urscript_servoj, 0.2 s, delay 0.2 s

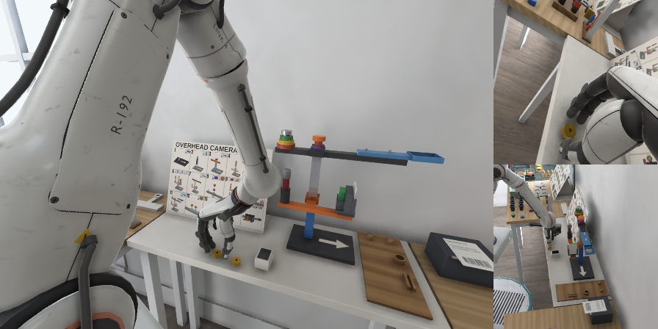R joints -11 22 126 44 52 -145, 439 215 29, 0 0 -100, -10 100 0, 38, tips 21 36 177, 33 96 178, 9 97 178, -14 57 94, -30 55 85. Torso joints 472. Camera 74 -211 481, 72 62 -31, 65 -76 1
servoj([-0.2005, 0.3819, 2.1949, 0.7714, 0.9146, -2.5335])
rq_move(183)
set_thumb([0.021, 0.036, 0.177])
set_index([0.033, 0.096, 0.178])
set_middle([0.009, 0.097, 0.178])
set_ring([-0.014, 0.057, 0.094])
set_little([-0.030, 0.055, 0.085])
set_torso([0.472])

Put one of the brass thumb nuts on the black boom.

servoj([-0.1954, 0.3954, 2.2016, 0.8023, 0.9052, -2.5731])
rq_move(184)
set_thumb([0.022, 0.037, 0.177])
set_middle([0.009, 0.096, 0.179])
set_ring([-0.014, 0.057, 0.093])
